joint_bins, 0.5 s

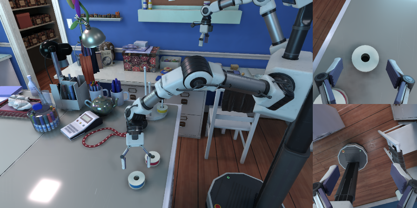R joints 155 0 86 0 -69 0, 564 -247 322, 0 0 -100, 0 -100 0, 96. L joints 122 40 76 -74 -71 138, 467 686 63, -42 57 -71, 81 59 0, 84. Torso joints 778. Camera 120 1090 684, 45 -72 -53, -85 -53 -1

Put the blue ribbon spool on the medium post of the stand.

128 128 128 128 128 128 255 112 135 121 123 141 129 224 128
